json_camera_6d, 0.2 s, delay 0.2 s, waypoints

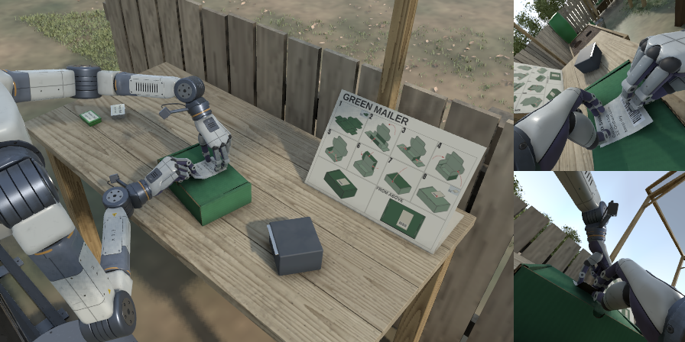R -191 2 1347, 70 6 71, 40 -85 -33, 0, tips 15 41 124, 23 52 125, 7 52 126, -10 43 56, -22 42 51. L -127 -25 1386, 1 77 64, -67 -47 57, 34, tips 15 -22 124, 24 -71 125, 6 -71 125, -10 -40 66, -22 -39 60. Base. Camera 956, -1 -77 -64
{"right": {"position": [-0.191, 0.002, 1.347], "rotation": [-0.586, -0.516, 0.625, 0.403, -0.855, -0.328], "gripper": 0.000, "thumb": [0.015, 0.041, 0.124], "index": [0.023, 0.052, 0.125], "middle": [0.007, 0.052, 0.126], "ring": [-0.010, 0.043, 0.056], "little": [-0.022, 0.042, 0.051]}, "left": {"position": [-0.127, -0.025, 1.386], "rotation": [-0.739, 0.439, -0.511, -0.674, -0.467, 0.573], "gripper": 0.034, "thumb": [0.015, -0.022, 0.124], "index": [0.024, -0.071, 0.125], "middle": [0.006, -0.071, 0.125], "ring": [-0.010, -0.040, 0.066], "little": [-0.022, -0.039, 0.060]}, "base": [0.000, 0.000, 0.000]}

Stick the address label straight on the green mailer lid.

{"right": {"position": [-0.191, -0.002, 1.343], "rotation": [-0.593, -0.512, 0.622, 0.401, -0.857, -0.322], "gripper": 0.005, "thumb": [0.015, 0.035, 0.124], "index": [0.024, 0.058, 0.126], "middle": [0.008, 0.057, 0.126], "ring": [-0.010, 0.043, 0.056], "little": [-0.021, 0.042, 0.051]}, "left": {"position": [-0.128, -0.020, 1.391], "rotation": [-0.740, 0.434, -0.514, -0.673, -0.468, 0.573], "gripper": 0.034, "thumb": [0.015, -0.023, 0.125], "index": [0.023, -0.071, 0.125], "middle": [0.006, -0.072, 0.126], "ring": [-0.010, -0.040, 0.066], "little": [-0.021, -0.040, 0.060]}, "base": [0.000, 0.000, 0.000]}
